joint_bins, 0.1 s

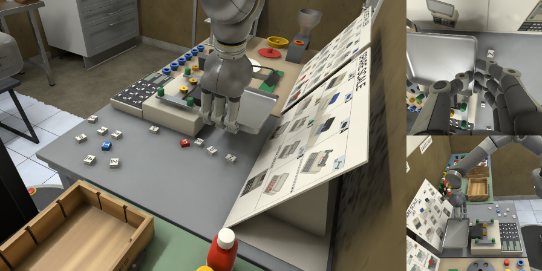R joints -35 46 -16 79 9 64 77, 649 324 98, -1 19 -98, 7 -98 -19, 0, tips 0 -12 175, 30 10 177, 0 9 178, -30 9 177. Torso joints 768. Camera 847 -178 470, -35 69 -63, 86 50 7

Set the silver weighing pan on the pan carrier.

126 121 127 131 125 133 129 0 128 128 128 128 128 128 128 128 128 128 128 128 128
